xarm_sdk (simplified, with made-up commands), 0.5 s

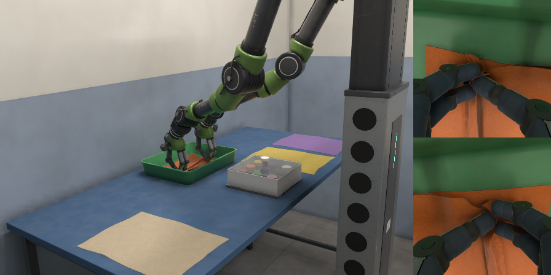R 597 -100 24, -1 0 -100, -100 0 1, 0, tips 0 4 141, 12 17 145, -12 18 145. L 589 100 25, 0 0 -100, 100 0 0, 0, tips 0 -1 141, 12 -11 145, -12 -12 144. Base. Camera -412 1234 555, 58 -77 -26, -81 -59 -3
right.set_servo_cartesian([596.6, -99.8, 24.3, 179.7, 0.0, -90.1])
right.set_gripper_position(0)
right.move_thumb(0.0, 4.0, 141.3)
right.move_index(11.5, 17.1, 144.9)
right.move_middle(-11.5, 17.8, 144.8)
left.set_servo_cartesian([589.5, 99.6, 24.7, -179.8, 0.2, 89.7])
left.set_gripper_position(0)
left.move_thumb(0.0, -0.6, 140.6)
left.move_index(11.5, -10.9, 144.5)
left.move_middle(-11.5, -12.1, 144.1)
base.move(0.0, 0.0, 0.0)

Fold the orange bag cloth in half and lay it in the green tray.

right.set_servo_cartesian([594.1, -100.6, 22.0, 179.7, -0.1, -90.1])
right.move_thumb(0.0, -2.0, 141.3)
right.move_index(11.5, 14.1, 143.9)
right.move_middle(-11.5, 14.8, 143.8)
left.set_servo_cartesian([587.2, 99.7, 23.3, -179.8, 0.1, 89.7])
left.set_gripper_position(3)
left.move_thumb(0.0, 5.5, 141.6)
left.move_index(11.5, -10.9, 143.5)
left.move_middle(-11.5, -13.1, 144.1)
